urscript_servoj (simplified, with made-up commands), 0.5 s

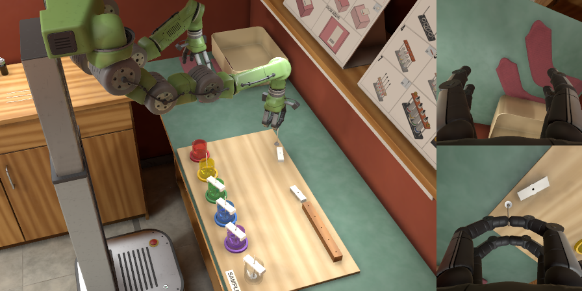R joints -15 43 25 19 147 107 -64, 644 -40 97, -2 0 -100, -71 -71 1, 0, tips 19 -7 130, 18 7 129, -18 6 130, -18 -6 130. L joints 22 -22 80 53 122 145 25, 451 347 167, 0 0 -100, -26 97 0, 126, tips 18 74 147, 18 -74 146, -18 -74 147, -18 74 147. Torso joints 828. Base. Camera 8 -1431 1301, 22 73 -65, 95 -30 -2
right: servoj([-0.2687, 0.7514, 0.4355, 0.3352, 2.5569, 1.8665, -1.1111])
right: rq_move(255)
right: set_thumb([0.019, -0.007, 0.130])
right: set_index([0.018, 0.007, 0.129])
right: set_middle([-0.018, 0.006, 0.130])
right: set_ring([-0.018, -0.006, 0.130])
left: servoj([0.3833, -0.3850, 1.4039, 0.9308, 2.1351, 2.5295, 0.4428])
left: rq_move(0)
left: set_thumb([0.018, 0.074, 0.147])
left: set_index([0.018, -0.074, 0.146])
left: set_middle([-0.018, -0.074, 0.147])
left: set_ring([-0.018, 0.074, 0.147])
set_torso([0.828])
set_base([0.000, 0.000, 0.0000])

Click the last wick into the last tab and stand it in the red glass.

right: servoj([-0.2694, 0.7594, 0.4114, 0.3367, 2.5666, 1.8449, -1.0997])
right: set_thumb([0.019, 0.001, 0.125])
right: set_index([0.018, -0.006, 0.121])
right: set_middle([-0.018, -0.007, 0.121])
right: set_ring([-0.018, 0.007, 0.121])
left: servoj([0.3831, -0.3837, 1.4032, 0.9298, 2.1351, 2.5294, 0.4431])
set_base([0.000, 0.000, -0.0001])
